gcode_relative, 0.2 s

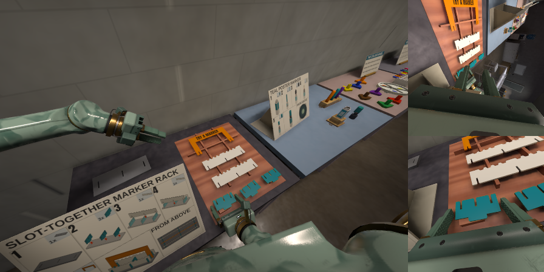R 284 -157 18, 82 13 -56, 16 -99 -1, 108. L 477 44 278, -3 -81 -58, -18 -57 80, 30. Base. Camera 124 -21 629, 66 -18 -73, -26 -97 0

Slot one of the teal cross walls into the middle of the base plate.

T1 G91 G1 X0.0 Y0.0 Z0.0 A0.0 B0.0 C0.0 S83.0
